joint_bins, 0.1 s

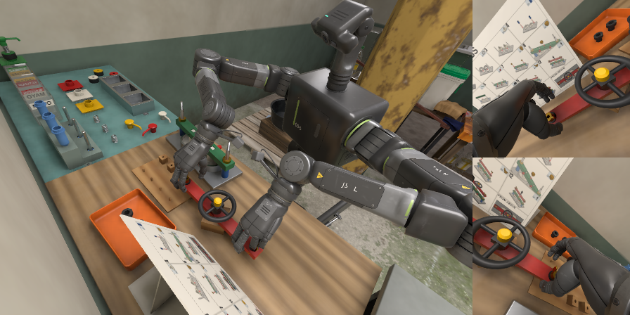R joints 107 22 -96 102 -117 70 -112, 535 9 89, -1 -1 -100, 95 31 -1, 54, tips 15 12 124, 24 81 125, 6 81 125, -10 40 66, -21 39 59. L joints 130 55 -121 130 62 -77 97, 460 234 88, 0 0 -100, -95 -31 0, 54, tips 15 -12 124, 24 -81 125, 7 -82 125, -10 -40 66, -21 -39 59. Torso joints 190. Base. Camera 674 440 605, -41 -62 -67, -88 45 13

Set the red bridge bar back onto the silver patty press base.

128 128 128 128 128 128 128 144 128 128 128 128 128 128 128 128 128 128 128 128 128 128 128 128 128 128 128 128 128 128 145 128 128 128 128 128 128 128 128 128 128 128 128 128 128 128 128 128 128 128
